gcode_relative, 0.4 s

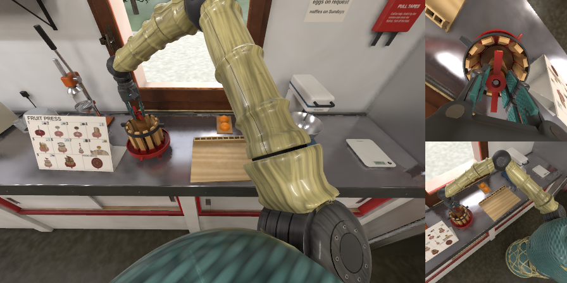R 893 -205 266, 0 -1 -100, 24 97 -1, 34. Base. Head -40 45. Camera 113 -53 753, 54 -45 -71, -64 -77 0

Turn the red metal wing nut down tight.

G91 G1 X0.1 Y-0.1 Z0.0 A0.0 B0.0 C-5.9 S0.0
